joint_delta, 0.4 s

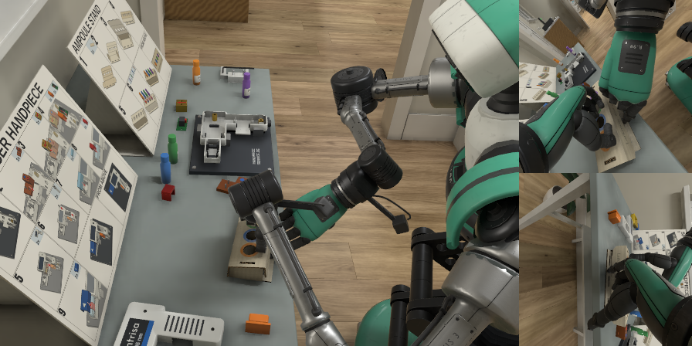R joints 88 15 -88 126 25 -92 31, 423 91 16, 44 -29 -85, 47 88 -5, 71, tips 15 -13 123, 15 104 124, 6 44 74, -10 40 66, -22 39 60. L joints 53 49 -27 120 86 -84 -32, 473 132 47, 1 -1 -100, -16 99 -1, 20, tips 17 -24 106, 16 -74 110, 6 -44 74, -10 -40 66, -22 -39 60. Torso joints 91. Base. Camera 345 774 723, 17 -76 -63, -96 -27 6

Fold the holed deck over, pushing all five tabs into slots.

R548546457519518597368485t500500500i507487504m500500500r500500500l500500500 L501498494498494498500501t500500500i500497502m500500500r500500500l500500500 T499 B500500500
